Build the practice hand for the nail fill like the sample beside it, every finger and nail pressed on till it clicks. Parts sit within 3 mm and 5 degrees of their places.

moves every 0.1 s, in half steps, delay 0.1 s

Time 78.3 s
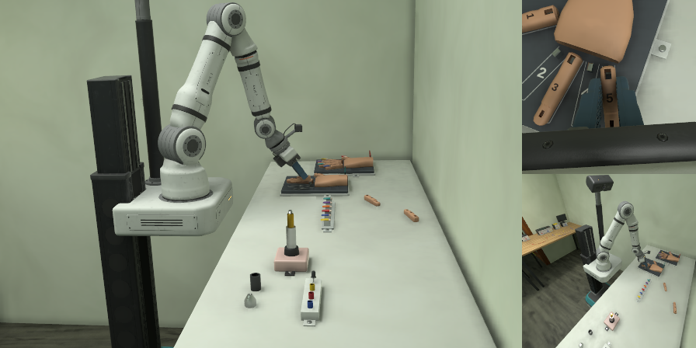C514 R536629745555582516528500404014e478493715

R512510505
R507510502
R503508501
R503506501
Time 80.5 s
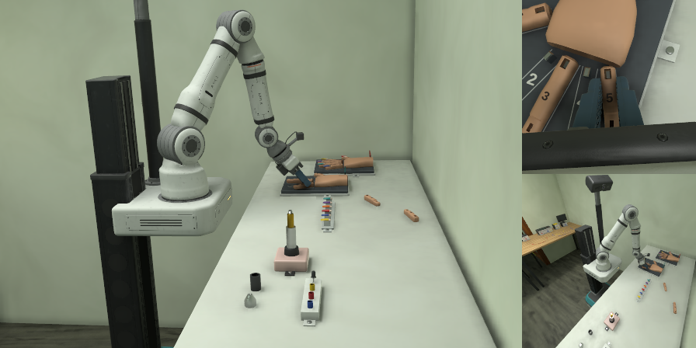C514 R538635746558580517527501404014e485498720

R500514500
R500508500
R500504500
R500500500
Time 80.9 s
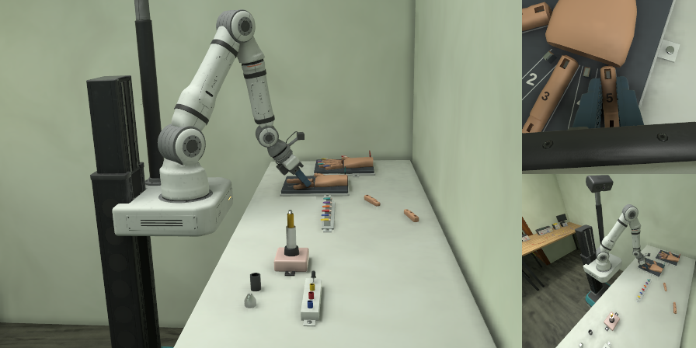C514 R538635746557581516527500404014e484498719

R500498500
R500496500
R500494500499500503500
hold
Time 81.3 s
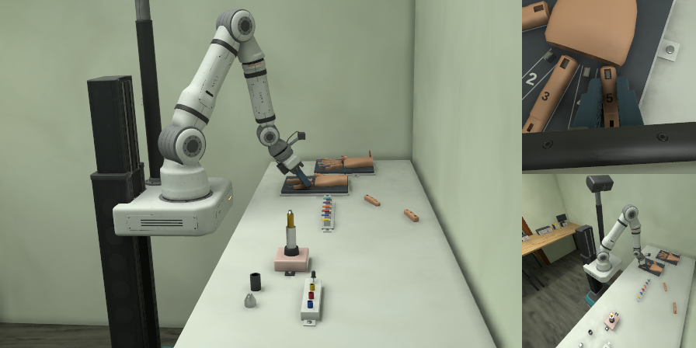C514 R538635746556582516527500404014e484498719

hold
R500494500502500499510
R500494500502500499508
R500494500499500498500
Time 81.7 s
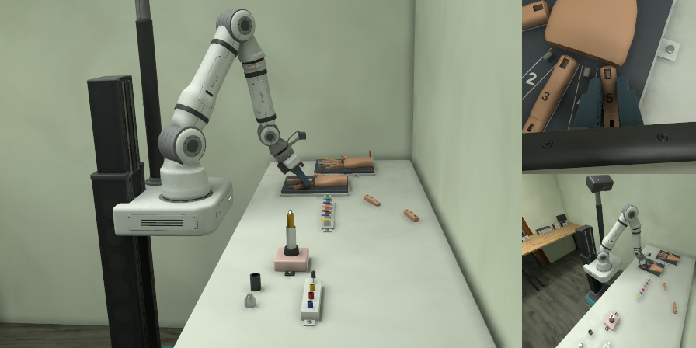C514 R538635746555582516527501404015e484497719

hold
hold
hold
hold
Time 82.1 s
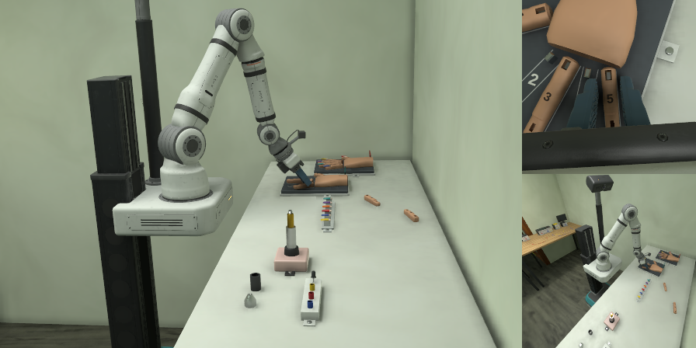C514 R538634746555582516527500404022e483497719

R500490500
R502478499
R504466494502496499500
R510462491502492499510
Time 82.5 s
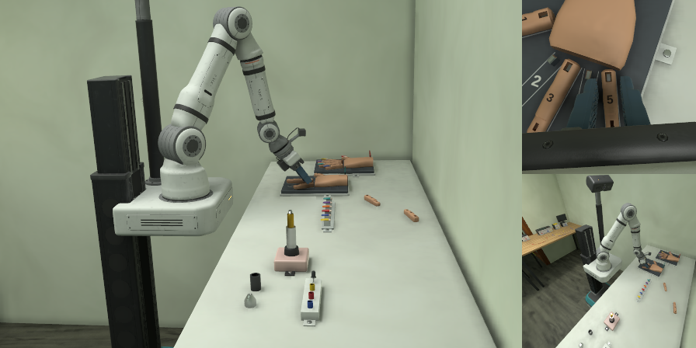C514 R538631746555582516528500404022e482496717

R518464484499486498500
R528468476496480495500
R536476467496476493500
R543482463497474490500
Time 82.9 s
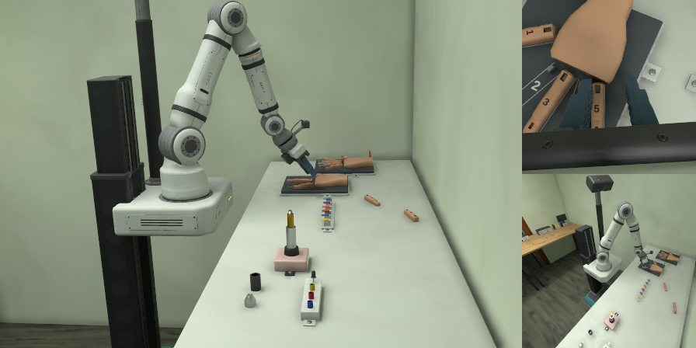C514 R543624741555580523541498409032e479491708

R545486462498470488500
R543490465500466487500
R539494466501464491500
R534496470504464492500
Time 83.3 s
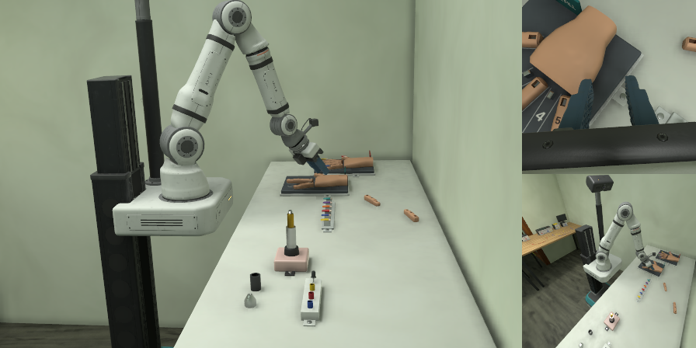C514 R551621734555576534557495418032e482491702

R531498473506462494500
R529500474507462496500
R531500473506462498500
R531500473506462498500
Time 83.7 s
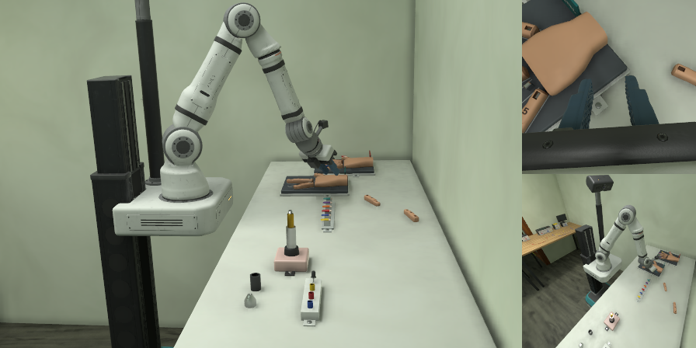C514 R559621728545572552579496438032e492495691

R531500473506462500500
R529502474504462501500
R529504474504460501500
R531504473504460501500
